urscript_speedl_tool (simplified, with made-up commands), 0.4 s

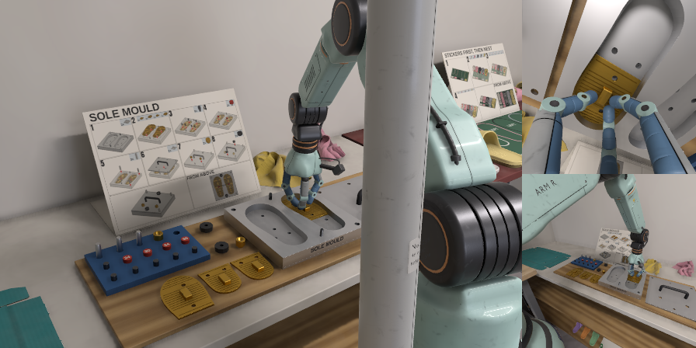R 118 606 1084, 0 100 3, -83 2 -56, 15, tips 0 -28 146, 8 5 146, -8 5 146. Base. Camera 657, 1 44 90, 100 -3 0

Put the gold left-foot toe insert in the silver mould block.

speedl(in_tool([0.020, 0.062, -0.055, 0.00, 0.00, 0.00]), a=5)
rq_move(179)
set_thumb([0.000, -0.003, 0.002])
set_index([0.039, 0.021, 0.001])
set_middle([-0.039, 0.022, 0.003])
set_base([0.000, 0.000, 0.000])
